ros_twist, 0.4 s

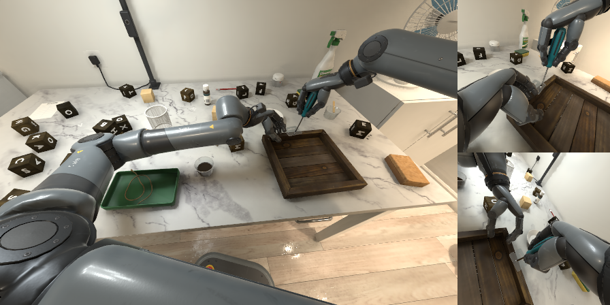R 618 -147 135, -2 -1 -100, 51 86 -1, 2, tips 24 35 122, 25 62 126, 6 46 120, -14 43 56. L 561 -74 65, -14 -71 -69, -98 22 -3, 34, tips 17 -22 124, 26 -72 125, 6 -72 124, -15 -73 121. Base. Head 13 50. Camera 123 17 441, 63 14 -76, 22 -98 0

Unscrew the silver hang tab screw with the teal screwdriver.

right_twist: {linear: {x: -0.004, y: 0.004, z: 0.000}, angular: {x: -0.03, y: 0.00, z: -1.68}}
right_gripper: {position: 0.001}
right_thumb: {thumb_x: 0.000, thumb_y: 0.000, thumb_z: 0.000}
right_index: {index_x: 0.000, index_y: 0.000, index_z: 0.000}
right_middle: {middle_x: 0.000, middle_y: 0.000, middle_z: 0.000}
right_ring: {ring_x: 0.000, ring_y: 0.000, ring_z: 0.000}
left_twist: {linear: {x: 0.000, y: 0.000, z: 0.000}, angular: {x: 0.00, y: 0.00, z: 0.00}}
left_gripper: {position: 0.035}
left_thumb: {thumb_x: 0.000, thumb_y: 0.000, thumb_z: 0.000}
left_index: {index_x: 0.000, index_y: 0.000, index_z: 0.000}
left_middle: {middle_x: 0.000, middle_y: 0.000, middle_z: 0.000}
left_ring: {ring_x: 0.000, ring_y: 0.000, ring_z: 0.000}
cmd_vel: {linear: {x: 0.000, y: 0.000}, angular: {z: 0.000}}
head: {pan: 0.00, tilt: 0.00}
